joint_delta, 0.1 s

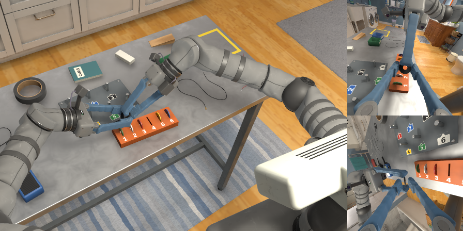R joints 72 20 -70 76 -97 76 -157, 595 82 130, -6 73 -68, 1 -68 -74, 18. L joints 74 48 -87 81 -46 62 -102, 593 104 118, 3 -93 -38, -100 -4 3, 35. Camera -58 352 1005, 52 -34 -78, -44 -89 10

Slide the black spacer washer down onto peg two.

R502503501503501503500500 L500500500500500500500490
